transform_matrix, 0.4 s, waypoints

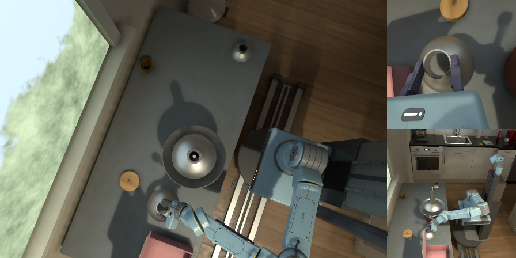R 538 361 868, 75 2 -66, 2 -100 -1, 50. Base. Camera 492 143 1950, 3 -10 -99, -94 -33 0
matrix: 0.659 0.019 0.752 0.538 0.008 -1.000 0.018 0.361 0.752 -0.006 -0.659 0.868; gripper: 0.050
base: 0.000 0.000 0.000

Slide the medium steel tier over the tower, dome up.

matrix: 0.653 0.149 0.742 0.533 0.103 -0.989 0.109 0.312 0.750 0.005 -0.661 1.026; gripper: 0.041
